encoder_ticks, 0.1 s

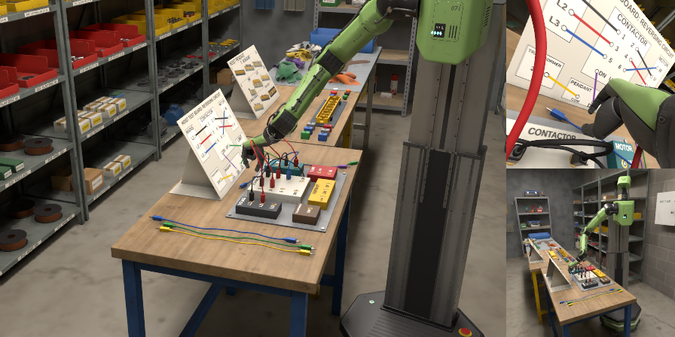R joints -25 43 79 -64 108, 215 -582 862, -3 -8 -100, -6 -99 8, 13, tips 15 27 124, 15 66 125, 7 44 75, -10 40 66. Torso joints 912. Base. Camera 1863 373 1676, -80 -46 -40, -50 86 1
1761,2543,2945,1323,3282,13,15,27,124,15,66,125,7,44,75,-10,40,66,912,0,0,2048

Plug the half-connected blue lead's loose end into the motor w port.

1768,2537,2934,1332,3278,12,15,28,124,15,66,126,7,44,74,-10,40,65,912,0,0,2048
